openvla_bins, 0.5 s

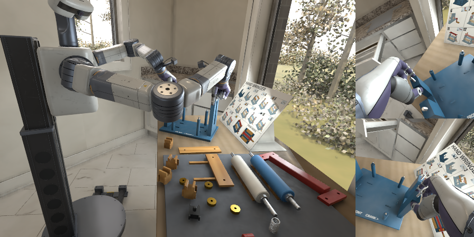R 172 -77 910, -23 87 43, 46 -29 84, 6, tips 12 41 120, 14 79 123, 6 45 63, -11 42 56, -22 42 51. L -28 -143 1063, 14 96 24, -47 28 -84, 12, tips 17 -28 123, 15 -66 123, 6 -45 63, -10 -43 56, -22 -42 51. Base. Camera 1258, 4 -94 -35

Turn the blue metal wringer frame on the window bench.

124 130 124 128 136 131 0 126 114 142 123 141 145 128 129 127 128 129 128 128 128 127 131 127 131 128 136 131 0 128 128 128 127 128 129 128 128 128 128 128 128 128 128 128 128 128 128
